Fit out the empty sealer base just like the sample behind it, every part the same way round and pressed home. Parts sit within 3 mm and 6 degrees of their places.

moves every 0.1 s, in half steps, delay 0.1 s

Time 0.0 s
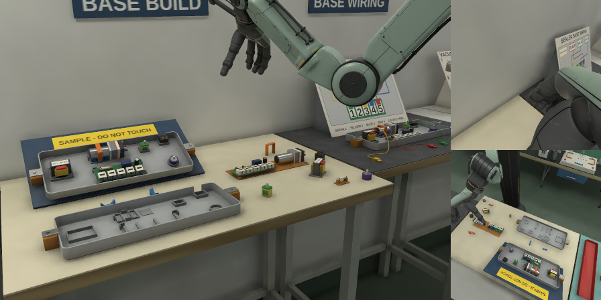C519 R509538550469592524561500579115t519487648i527625649m505626650r484626645e573538477

hold
E491490
E471465
E449438
E437423
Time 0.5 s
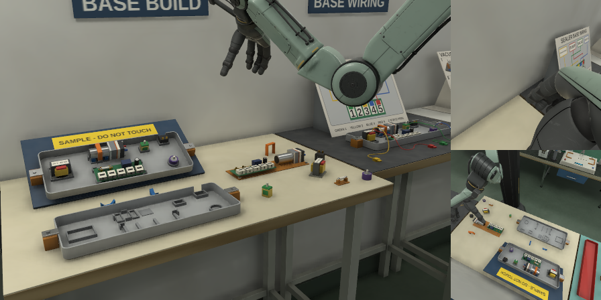C519 R509538550469592524561500580115t519487648i527625649m505626650r484626645e573538476

E443430
E463455
hold
hold
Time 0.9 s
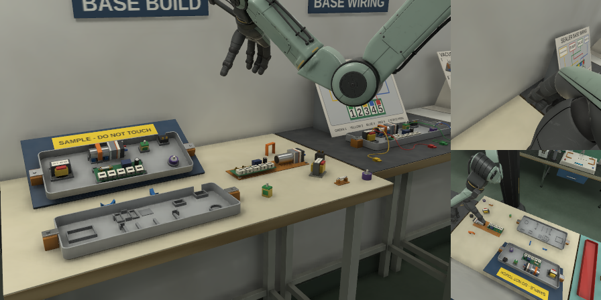C519 R509538550469592524561500580115t519487648i527625649m505626650r484626645e573538477

hold
hold
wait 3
Ri498500500m500489500r500496501
Ri496500500m500459491r500473498
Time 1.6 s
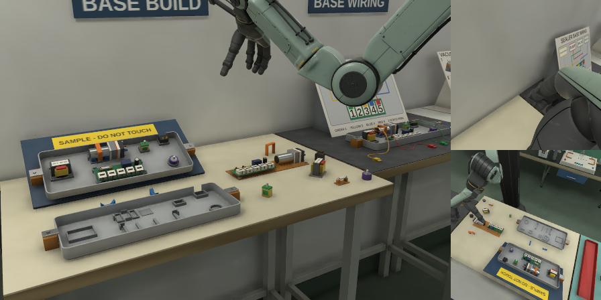C519 R509538550469592524561500580115t519487648i527625649m505625650r484626645e573538477

Ri494500499m501435465r501433476
Ri494500499m503444447r502431446
Rm501471456r503458440
Ri498501500m501494478r502489460
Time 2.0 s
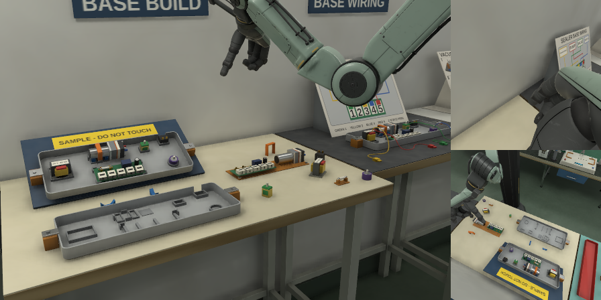C519 R509538550469592524561500579083t519487647i520625648m507554600r486549595e573538477

Rm501499490
hold
hold
R512498496502492501500t500502501i500493502
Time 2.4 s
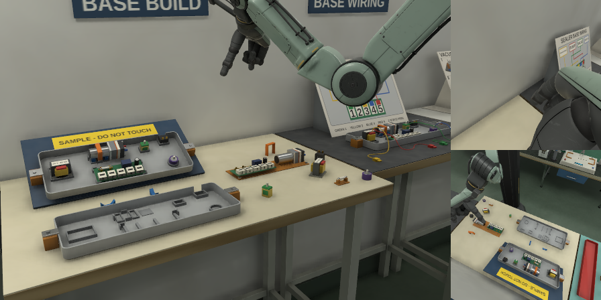C519 R509538550469592524561500580083t519487647i520625648m508553590r487548580e573538477

R525496490502482501500t500506501i500489502
R539494485502474504500t500509501i500487501
R548494481503466507500t500511501i500489500
R560498477503456507500t500509500i500490499
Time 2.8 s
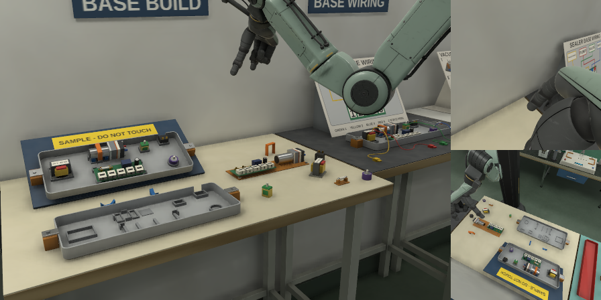C519 R515537547463591520547500588070t520493649i520612650m508553590r487548580e579543475

R571498475503448507500t500506499i500490500
R575502473503448507500t500504498i500495500
R571506472502448508500t500507499i500495500
R567510475499450509500t500509500
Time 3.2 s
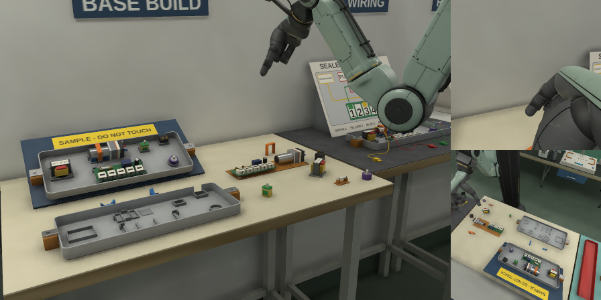C519 R530537541454588506511499599054t520503649i520602650m508553590r487548580e598552470

R563514477500452507500t500506500
R560518477498454506500t500502500
R560522477497456508500t500506500i500494500m500500499r500500498
R560528477497454508500t500501500i499500500m500499500r500500499
